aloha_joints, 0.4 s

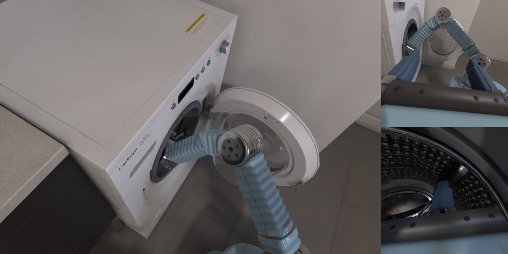R joints 25 47 11 98 36 -74 19, 655 -508 443, 58 -81 -14, -51 -22 -83, 0. L joints 3 -9 -4 136 65 81 56, 312 72 694, -3 -100 -7, -100 2 4, 94. Torso joints 110. Camera 299 -19 1281, 23 -49 -84, -86 -51 6
[0.047, -0.155, -0.068, 2.370, 1.143, 1.422, 0.975, 1.00, 0.437, 0.818, 0.191, 1.712, 0.634, -1.289, 0.323, 0.00, 0.110]

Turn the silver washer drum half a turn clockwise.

[0.046, -0.154, -0.068, 2.370, 1.142, 1.423, 0.974, 1.00, 0.359, 1.096, 0.073, 1.205, 0.579, -1.286, 0.093, 0.00, 0.110]
